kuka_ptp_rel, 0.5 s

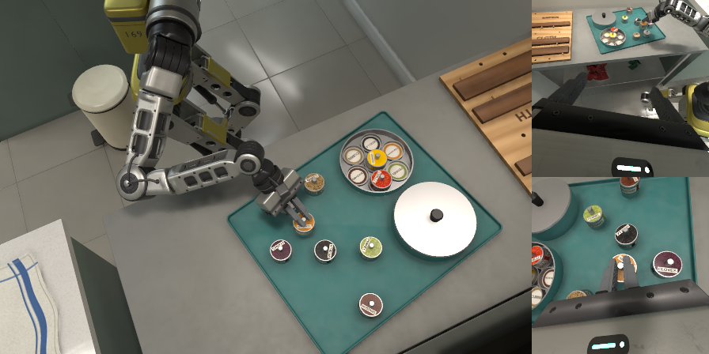R joints -35 54 42 125 -146 75 46, 361 -541 80, 56 -44 -71, -62 -78 0, 11. L joints 66 54 -19 113 -63 90 -23, 377 163 347, 18 -80 -58, -98 -12 -13, 110. Torso joints 360. Camera 374 -933 1142, -9 43 -90, 100 2 -9

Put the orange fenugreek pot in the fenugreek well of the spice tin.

R: PTP_REL {A1 10.61, A2 17.41, A3 -11.21, A4 -1.30, A5 9.07, A6 0.38, A7 6.88}
R: GRIP(0.0)
L: PTP_REL {A1 -0.12, A2 0.03, A3 0.03, A4 0.06, A5 -0.02, A6 -0.05, A7 -0.04}
